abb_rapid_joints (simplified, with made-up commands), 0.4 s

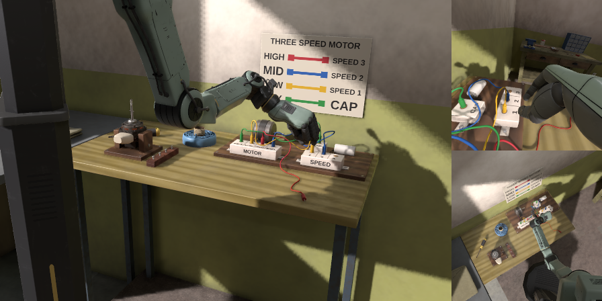R joints -35 16 80 -49 -78 105, 663 209 904, 46 9 -88, 48 -86 16, 7, tips 20 38 149, 21 75 150, 8 53 84, -14 50 74. Torso joints 741. Base. Camera -87 -927 1330, 36 87 -33, 93 -37 2
MoveAbsJ [-35.1,16.4,80.5,-49.3,-78.2,105.3], v10, fine, tool0;
g_MoveTo 6.9;
Set_thumb [20.1,37.7,148.5];
Set_index [21.0,74.6,150.0];
Set_middle [8.5,52.8,83.9];
Set_ring [-13.5,50.3,74.5];
Set_torso [740.8];
Set_base [0.0,0.0,0.0];

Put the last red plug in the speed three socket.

MoveAbsJ [-33.9,15.5,81.4,-52.0,-83.2,88.3], v150, fine, tool0;
g_MoveTo 8.4;
Set_thumb [20.0,36.7,148.9];
Set_index [21.3,75.5,150.1];
Set_middle [7.5,52.8,86.9];
Set_ring [-13.5,48.3,79.5];
